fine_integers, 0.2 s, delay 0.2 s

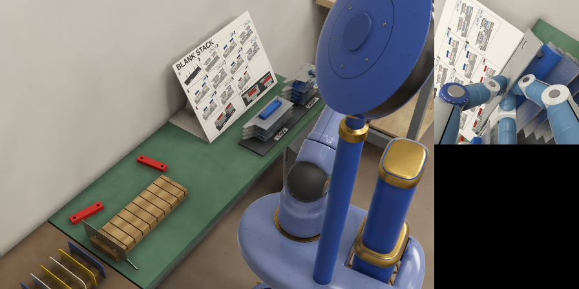R 259 -565 130, 98 -16 -14, -14 1 -99, 0, tips 0 -7 146, 4 5 145, -5 4 145. Base. Camera -226 1026 1379, 34 -63 -70, -88 -47 -1
25890,-56464,13020,-12336,14332,-12573,0,0,-666,14563,446,450,14549,-540,446,14500,0,0,0

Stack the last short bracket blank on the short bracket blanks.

25954,-56445,11060,-12338,14312,-12582,3703,0,2022,12608,-2637,-1490,11471,2561,-1456,11502,4,6,0
